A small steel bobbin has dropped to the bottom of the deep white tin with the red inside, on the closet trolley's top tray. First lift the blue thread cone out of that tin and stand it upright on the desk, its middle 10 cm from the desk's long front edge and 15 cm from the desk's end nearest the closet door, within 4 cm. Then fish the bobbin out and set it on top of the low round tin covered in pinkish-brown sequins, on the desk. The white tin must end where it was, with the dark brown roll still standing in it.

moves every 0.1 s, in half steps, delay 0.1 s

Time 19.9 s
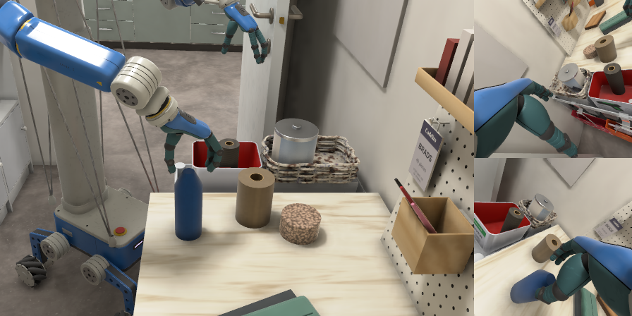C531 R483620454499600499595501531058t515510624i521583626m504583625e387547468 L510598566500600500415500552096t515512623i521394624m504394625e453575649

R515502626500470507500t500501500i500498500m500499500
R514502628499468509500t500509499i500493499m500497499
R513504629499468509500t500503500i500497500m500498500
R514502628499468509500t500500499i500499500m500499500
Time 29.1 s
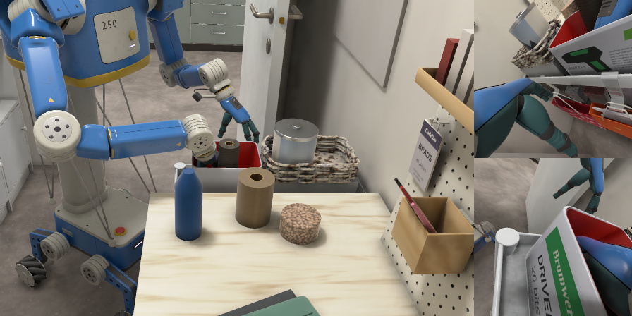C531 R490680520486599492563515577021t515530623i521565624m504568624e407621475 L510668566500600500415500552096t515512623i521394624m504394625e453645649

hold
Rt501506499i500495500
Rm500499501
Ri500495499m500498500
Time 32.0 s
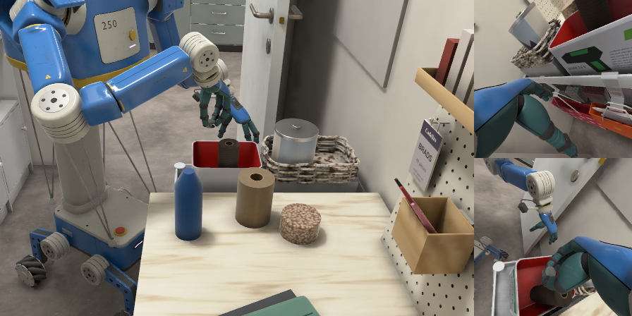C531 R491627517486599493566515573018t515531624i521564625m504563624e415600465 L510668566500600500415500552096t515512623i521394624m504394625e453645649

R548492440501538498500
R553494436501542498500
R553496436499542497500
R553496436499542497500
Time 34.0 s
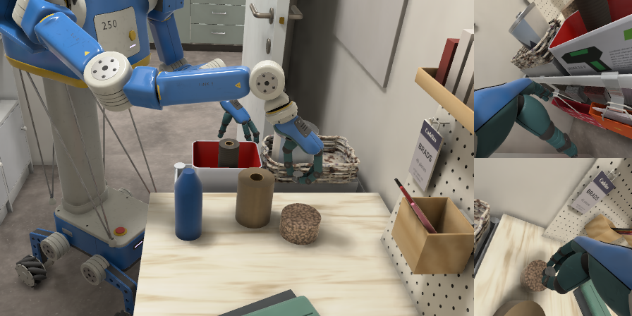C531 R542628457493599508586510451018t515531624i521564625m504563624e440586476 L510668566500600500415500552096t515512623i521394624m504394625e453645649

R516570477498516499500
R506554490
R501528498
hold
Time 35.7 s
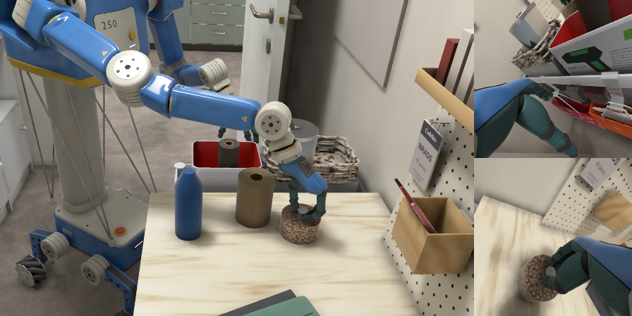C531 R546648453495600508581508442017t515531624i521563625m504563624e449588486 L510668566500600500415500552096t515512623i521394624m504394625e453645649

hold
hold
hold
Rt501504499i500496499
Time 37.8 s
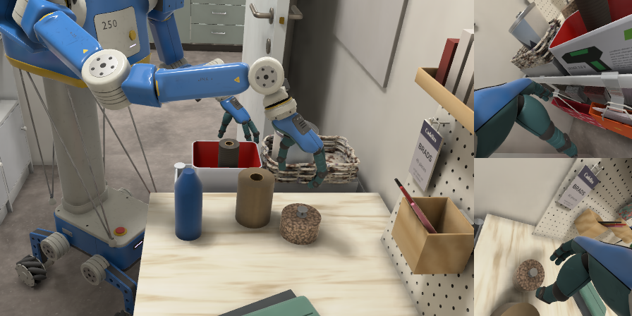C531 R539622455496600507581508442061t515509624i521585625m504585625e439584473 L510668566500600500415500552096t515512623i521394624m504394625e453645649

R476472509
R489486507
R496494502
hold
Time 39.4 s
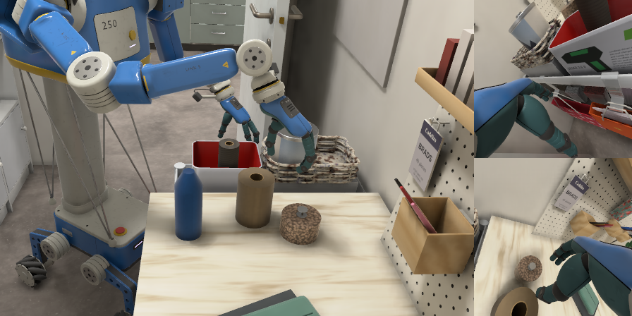C531 R534616457495600508581508442061t515509624i521584625m504585625e434584469 L510668566500600500415500552096t515512623i521394624m504394625e453645649

done
